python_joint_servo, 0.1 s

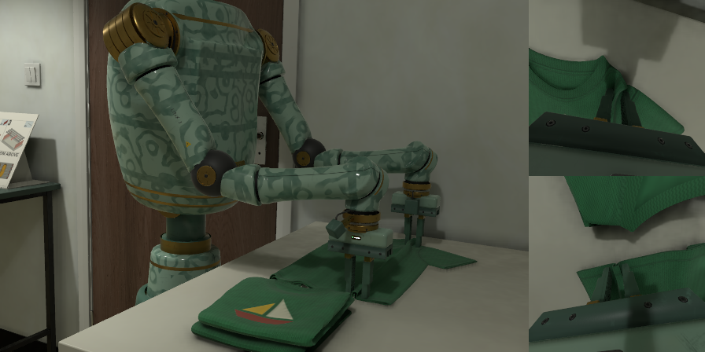R joints 32 -5 -12 69 141 119 63, 502 -141 795, 1 0 -100, -100 -1 -1, 20. L joints 30 6 0 74 47 -121 130, 497 284 794, 1 0 -100, 100 1 1, 16. Torso joints 381. Base. Camera 839 -1151 1165, -47 87 -15, 88 48 3
right.servo_j([0.563, -0.088, -0.218, 1.207, 2.460, 2.073, 1.100])
right.gripper.move(0.020)
left.servo_j([0.515, 0.102, -0.001, 1.285, 0.816, -2.108, 2.272])
left.gripper.move(0.016)
torso.move(0.381)
base.move(0.000, 0.000, 0.000)

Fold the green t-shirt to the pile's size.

right.servo_j([0.550, -0.087, -0.217, 1.217, 2.458, 2.070, 1.101])
right.gripper.move(0.013)
left.servo_j([0.508, 0.103, -0.002, 1.286, 0.815, -2.103, 2.268])
